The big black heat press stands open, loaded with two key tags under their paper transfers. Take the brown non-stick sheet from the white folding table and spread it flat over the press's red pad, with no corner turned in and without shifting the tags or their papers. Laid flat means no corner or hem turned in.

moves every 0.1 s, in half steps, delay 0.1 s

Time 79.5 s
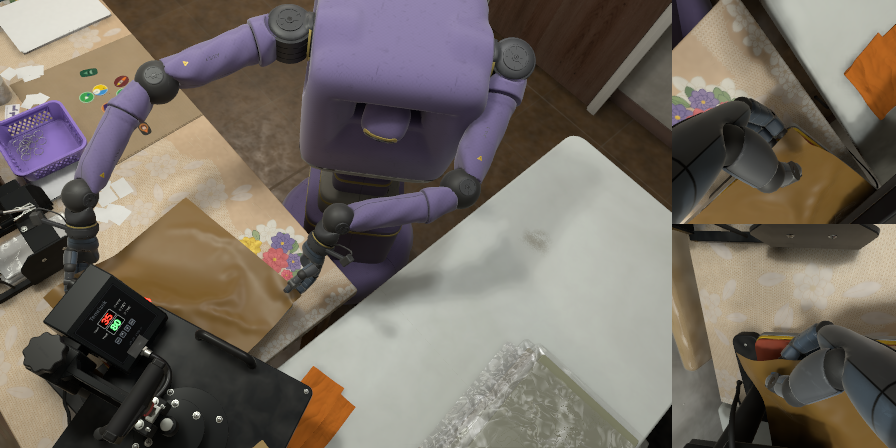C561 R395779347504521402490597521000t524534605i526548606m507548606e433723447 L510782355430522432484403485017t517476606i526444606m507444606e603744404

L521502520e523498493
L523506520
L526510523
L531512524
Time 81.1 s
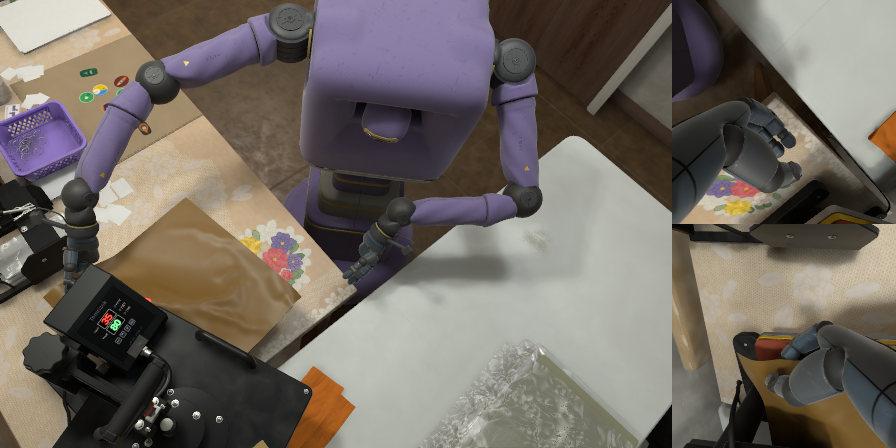C561 R395779347504521402490597521000t524534605i526548606m507548606e433723447 L546797371425517436487402488017t517476606i526444606m507444606e645754407

hold
hold
L501498502
hold
hold
L501498502
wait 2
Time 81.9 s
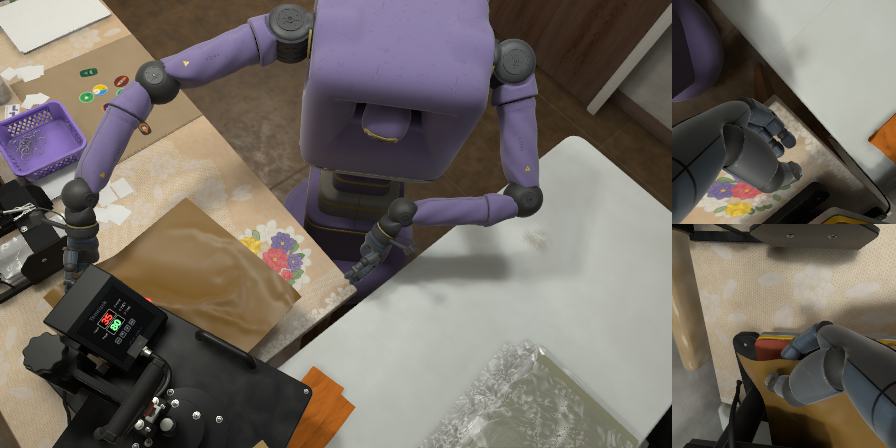C561 R395779347504521402490597521000t524534605i526548606m507548606e433723447 L547798371425517436487401488017t517476606i526444606m507444606e646755408

hold
Rt491488501i500510501m500508501
Rt490486501i500512501
hold
Rt498496500i500503500
Rt501501500
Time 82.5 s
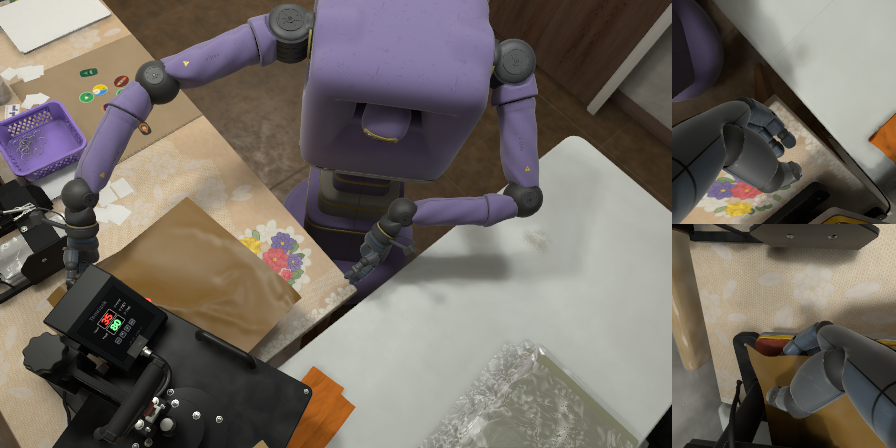C561 R395779347504521402490597521020t515522606i526557607m507557607e433723447 L547798371425517436487401488017t517476606i526444606m507444606e646755408

Rt502502500
hold
Rt501501500
R501496508
R497494516
R493494523
R492494526
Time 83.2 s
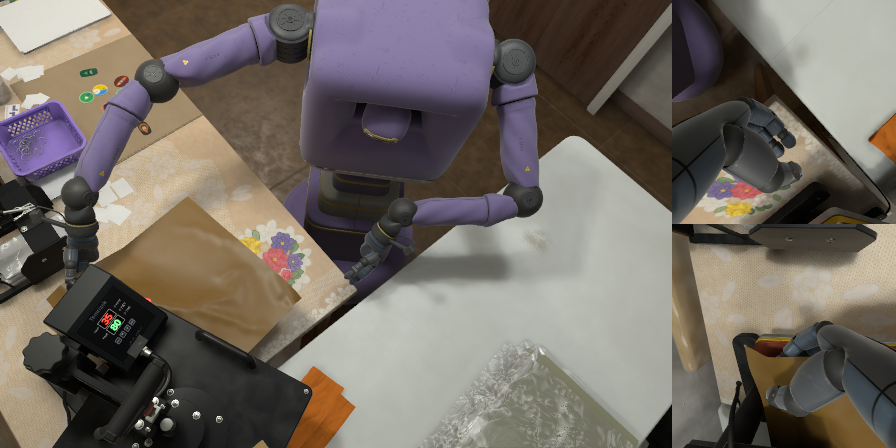C561 R394779348504521402490597521017t517524606i526557607m507557607e432722448 L547798370425517436487401488017t517476606i526444606m507444606e646755408

R493496525
R493494525
R492494528
R491492530
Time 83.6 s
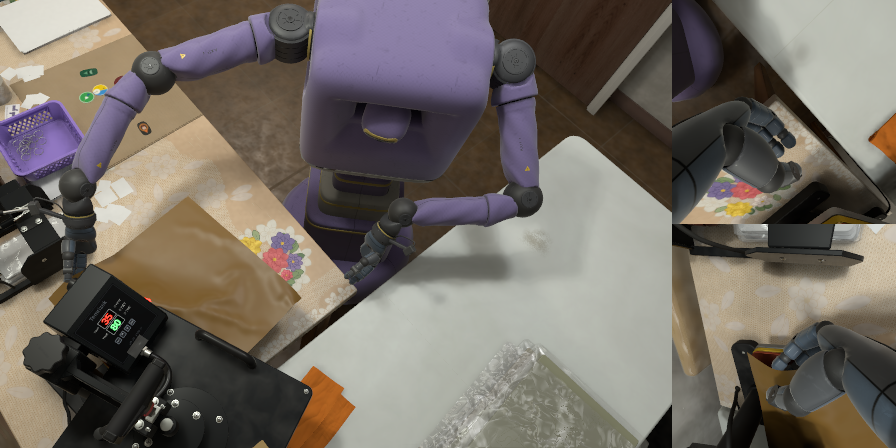C561 R392779353504521402490597521017t517524606i526557607m507557607e430722453 L547798371425517436487401488017t517476606i526444606m507444606e646755408

R490492535
R489492537
R490490541
R493486542
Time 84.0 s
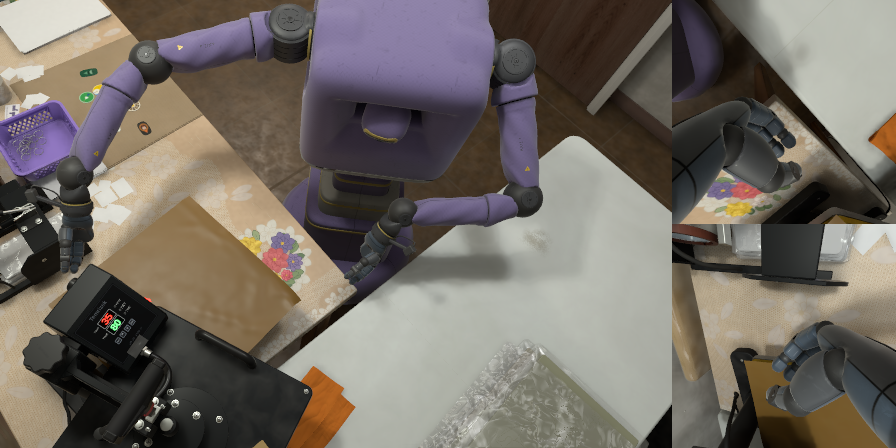C561 R389778361504521402490597521017t517524606i526557607m507557607e427720462 L547798371425517436487401488017t517476606i526444606m507444606e646755408

R498478545504500499500
R503468549508500499500
R508462552510500499500
R513458553512500498500
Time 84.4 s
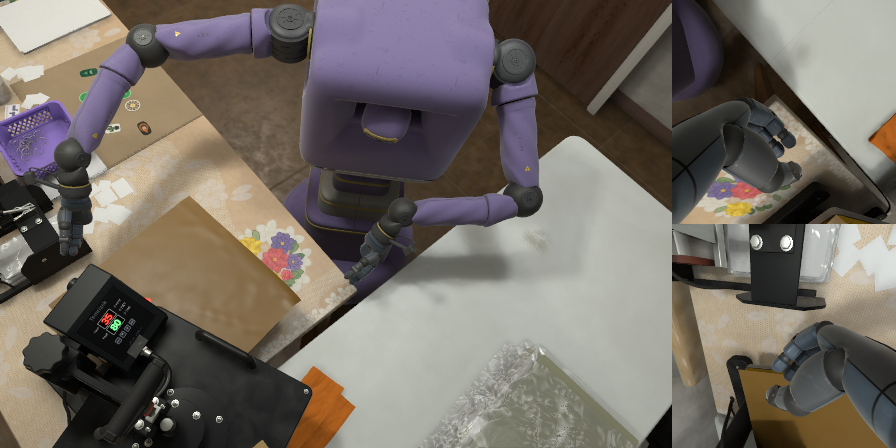C561 R388774370504524403490597524017t517524606i526557607m507557607e425717470 L547798371425517436487401488017t517476606i526444606m507444606e646755408

R518456557513500500500
R522456562513500500500
R526456567515502499500
R528454569515504499500
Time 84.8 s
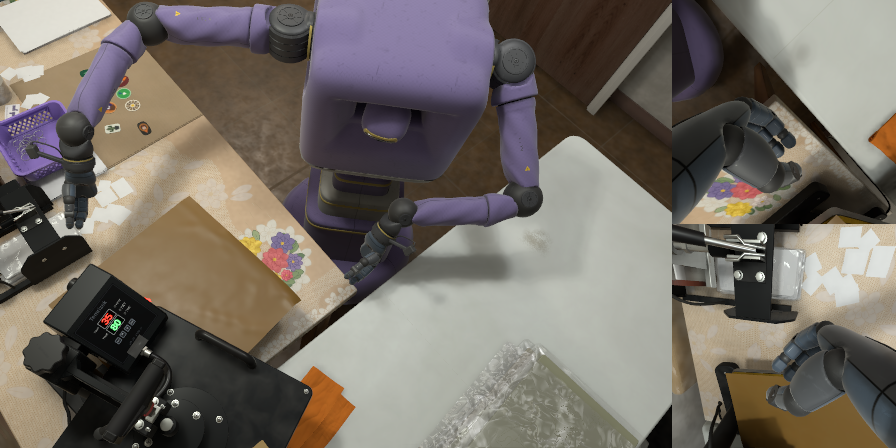C561 R391766382503533406491594533017t517524606i526557607m507557607e424715484 L547798371425517436487401488017t517476606i526444606m507444606e646755408

R527458565515504499500
R525462557513502500500
R521470546511502501500e504506532
R516478535508502499500
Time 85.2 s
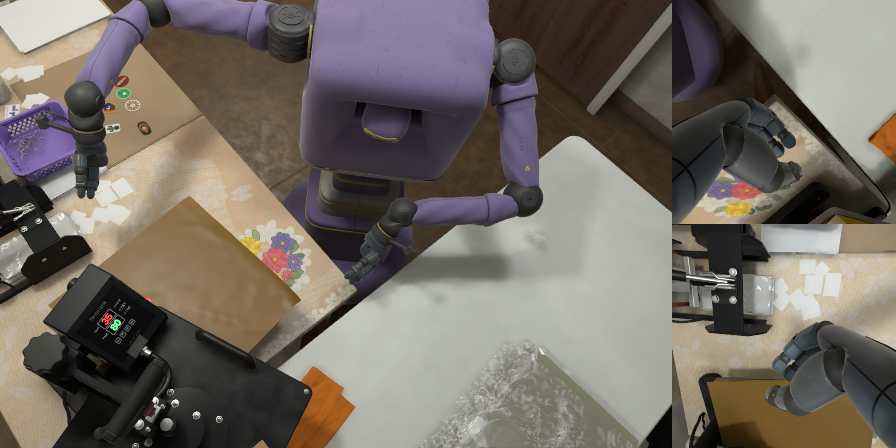C561 R397757398500544410492590544017t517524606i526557607m507557607e426714498 L547798371425517436487401488017t517476606i526444606m507444606e646755408

R511486522
R505492509
hold
R503496501
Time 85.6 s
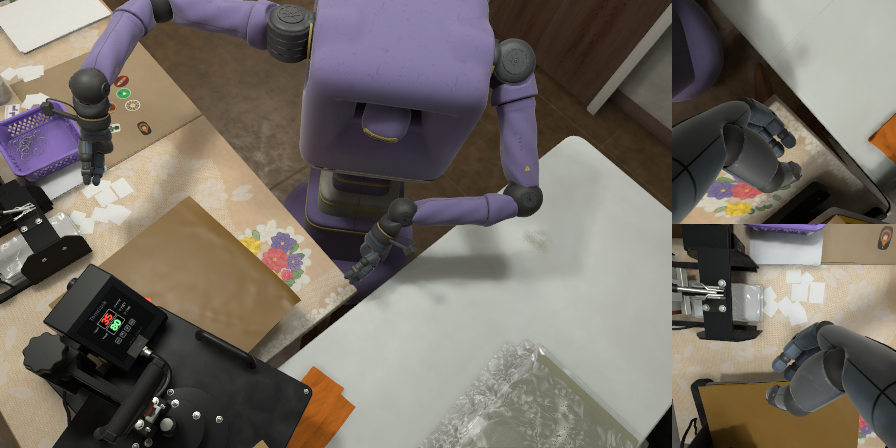C561 R398755401499546411492588546017t517524606i526557607m507557607e426715500 L547798371425517436487401488017t517476606i526444606m507444606e646755408

R503496501501500502500
hold
hold
hold
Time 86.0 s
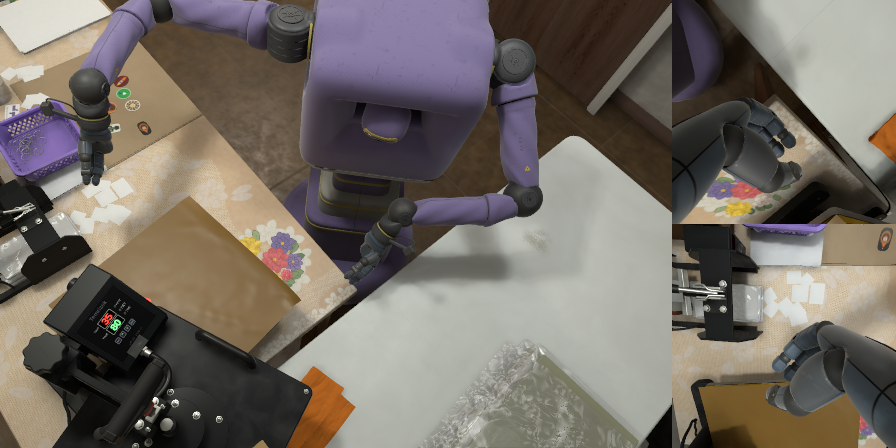C561 R398755401499547412492588546017t517524606i526557607m507557607e426715500 L547797371425517436487401488017t517476606i526444606m507444606e646755408

hold
hold
hold
hold
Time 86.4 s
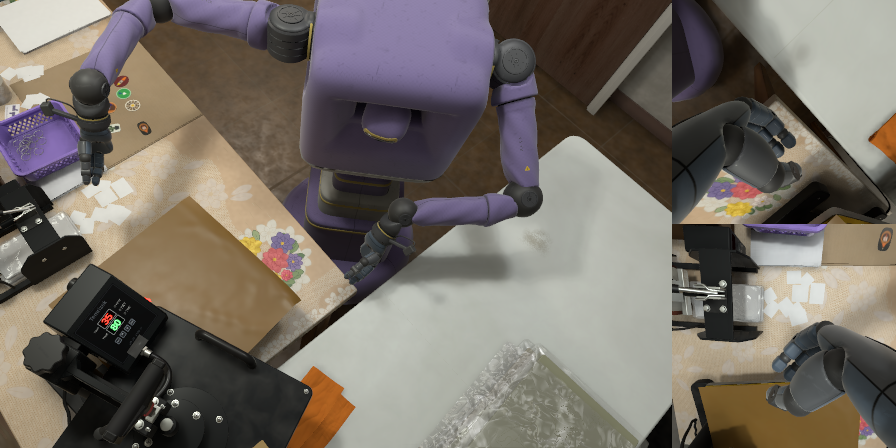C561 R398755401499547412492588546017t517524606i526557607m507557607e426715500 L547798371425517436487401488017t517476606i526444606m507444606e646755408

hold
hold
hold
hold
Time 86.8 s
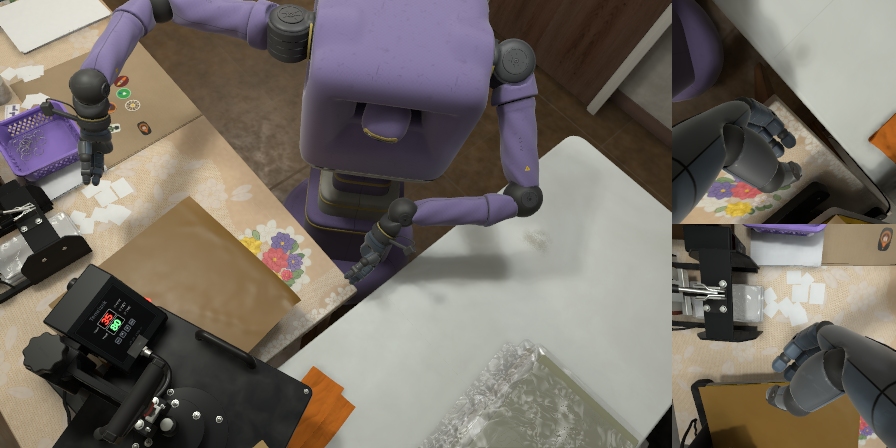C561 R398755401499547412492588546017t517524606i526557607m507557607e426715500 L547798371425517436487401488017t517476606i526444606m507444606e646755408

done
